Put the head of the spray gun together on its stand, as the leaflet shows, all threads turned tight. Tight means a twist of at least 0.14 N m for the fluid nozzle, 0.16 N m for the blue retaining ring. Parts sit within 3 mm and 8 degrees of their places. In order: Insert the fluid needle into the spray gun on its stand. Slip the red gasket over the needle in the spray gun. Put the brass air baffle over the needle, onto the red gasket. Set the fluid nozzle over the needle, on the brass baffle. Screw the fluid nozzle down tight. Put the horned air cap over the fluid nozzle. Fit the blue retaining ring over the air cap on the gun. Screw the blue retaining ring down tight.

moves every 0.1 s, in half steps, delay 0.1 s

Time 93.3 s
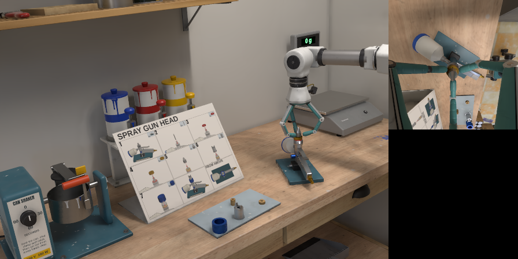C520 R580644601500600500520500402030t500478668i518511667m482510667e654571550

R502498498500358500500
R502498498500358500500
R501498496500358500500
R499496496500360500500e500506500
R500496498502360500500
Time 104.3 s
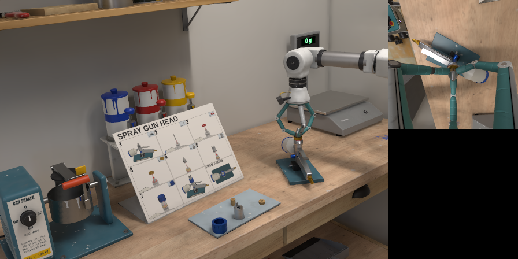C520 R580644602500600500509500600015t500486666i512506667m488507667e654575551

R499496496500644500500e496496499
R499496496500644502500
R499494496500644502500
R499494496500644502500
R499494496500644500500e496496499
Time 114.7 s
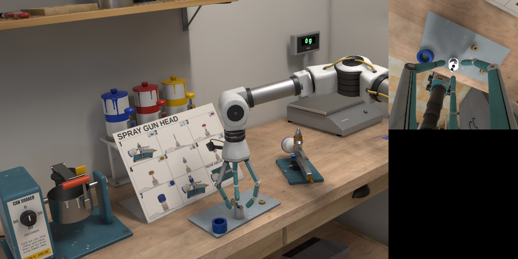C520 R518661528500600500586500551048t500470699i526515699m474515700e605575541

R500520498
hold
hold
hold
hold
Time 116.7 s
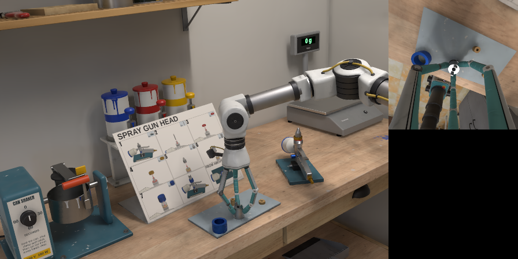C520 R518666528500600500586500550026t500482700i518510700m484509700e605576541

Rt500511496i486492495m514492494
R499492496i486493495
R499482496t500506499i490495497m509494497
R500466498
R502450498
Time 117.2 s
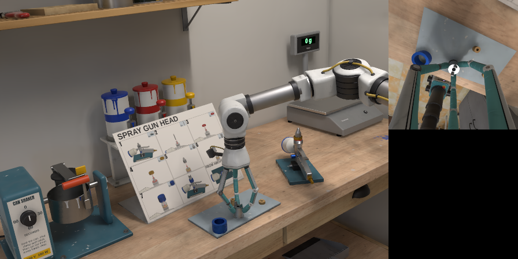C520 R518665528500600500586500550023t500483698i517509699m486509699e605576541

R502442498t500507498i490496497m509494497
R501446496
R499460496
hold
hold
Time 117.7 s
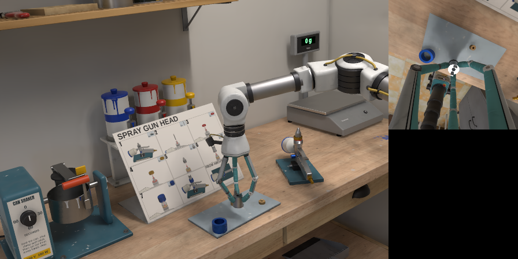C520 R518656528500600500586500550024t500482699i517509699m485509699e606571541

hold
hold
R512480510500504500500
R523462524500510500500
R540436545500516500500
R551418557500520500500
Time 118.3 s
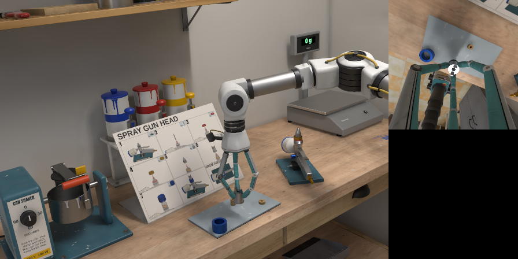C520 R519652530500600500587500549024t500482699i517510699m485509699e607570541

R557404568500522500500
R562400571500524500500
R567404574500526500500e563460509
R570410577500526500500
R573420585502526498500
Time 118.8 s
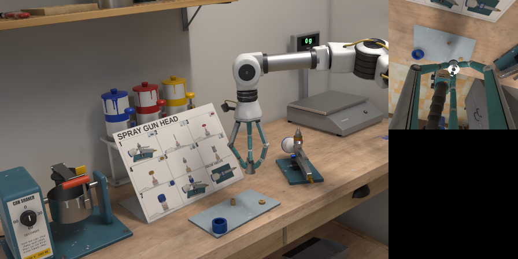C520 R531634544500600500594500534024t500482699i517510699m485509699e621563544

R578428588502526498500
R582442595502526498500
R584456597500526500500
R587470600500524500500
R589482602500524500500
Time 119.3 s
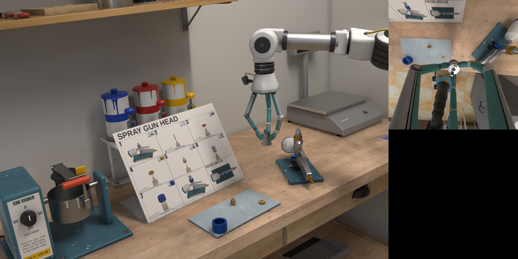C520 R547621563500600500599500516024t500482699i517510699m485509699e634558546

R589492604502524500500e555508507
R589496602502524500500
R586498598502524500500
R581498591502522500500
R565500576502518498500
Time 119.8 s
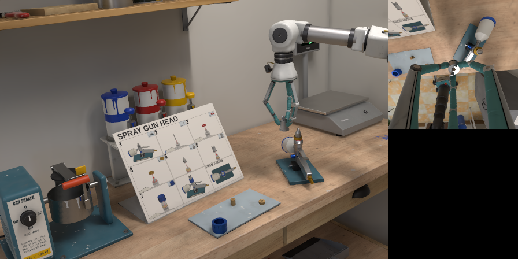C520 R566619585500600500600500498024t500482699i517510699m485509699e646560547

R549500555502512498500
R527498529
R512496510500504500500
hold
R502496498
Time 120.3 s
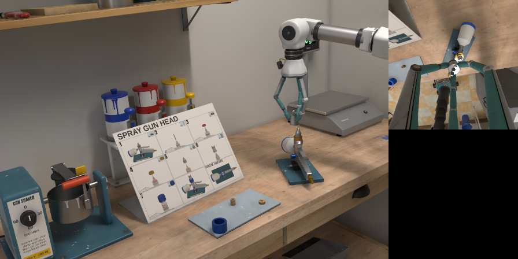C520 R575619597500600500599500490024t500482699i517510699m485509699e649561548

R499496496502500500500
hold
R499496496
R507500505500502500500
R518506519500506500500
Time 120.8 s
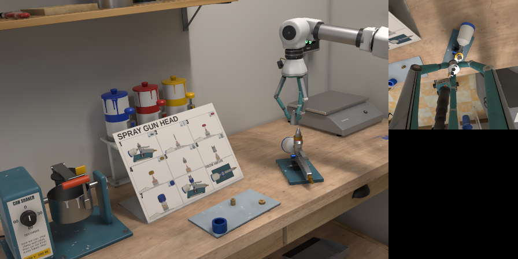C520 R576619597500600500599500489024t500482699i517510699m485509699e649561548

R524516526500508500500
R521526522
R513534514500504500500
R507540505
R502540500
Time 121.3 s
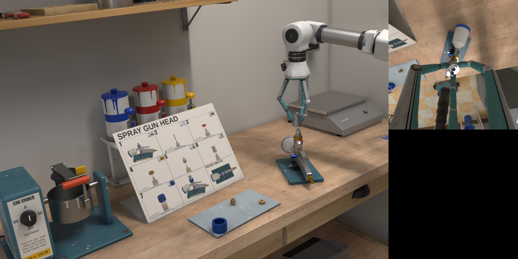C520 R579623601500600500599500486024t500482699i517510699m485509699e651564548

R501536496
R501528496
R499524496
R499520496i490494496m510493496
R499510496
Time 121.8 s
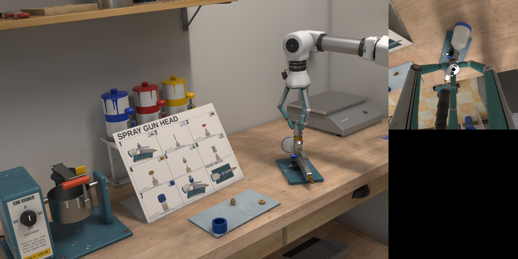C520 R580631601500600500599500485024t500482699i517510699m485509699e652567549

hold
hold
hold
hold
Rt500503499i495497499m505497498
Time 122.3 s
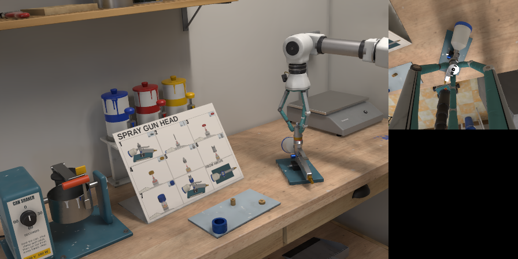C520 R579632601500600500599500485024t500482699i517509699m485508699e652568549

R499496496500498500500t500499500i500500501m500500501
Ri501500500m499500500
R499494496500500500500t500499500i501501499m499501500
R501474496t500498500i502501499m499501499e495488497
R501450496t500497500i502501500m498501500
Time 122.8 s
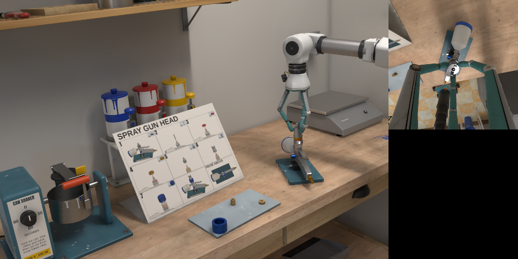C520 R579632601500600500599500486028t500480699i518510699m483509700e652568549

R501436496t500492500i507504500m491505500
R501440496t500492500i507504501m491505500
R500458498
Rt500497501
R499490496t500499500
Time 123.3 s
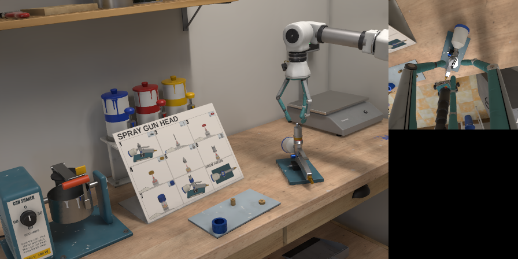C520 R579622601500600500599500485047t500471699i526514700m474515700e651563548

hold
Ri500501500
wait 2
R486498474503496503500t500497500i503501500m498502500
R471498451508490507500t500494500i505503500m495503500
R452496418510484510500
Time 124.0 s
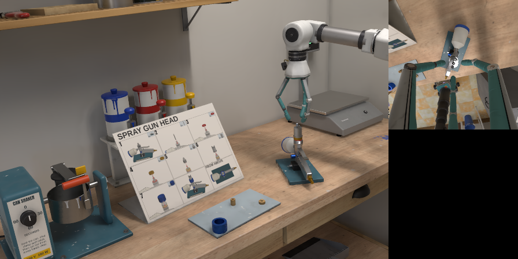C520 R579622601500600500599500486049t500469699i527516700m473515700e651563548

R439496396513480514500
R430500382514476516500e530494496
R426506375515474515500i501500500e522498497
R426512373516472517500e512496498
R424520373516472517500
